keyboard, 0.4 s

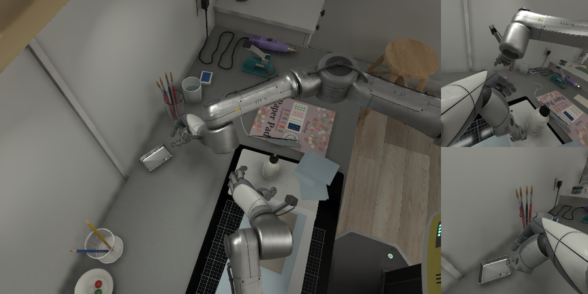R -154 843 494, -62 78 -10, -16 0 99, 8, tips 16 33 134, 16 68 135, 7 47 80, -11 43 71. L 104 810 335, 39 68 62, 85 0 -53, 84, tips 10 -1 134, 25 -101 135, 6 -101 136, -11 -101 131. Camera 964, 0 88 48, 100 0 0

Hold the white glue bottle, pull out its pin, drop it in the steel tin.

R> a1 w1
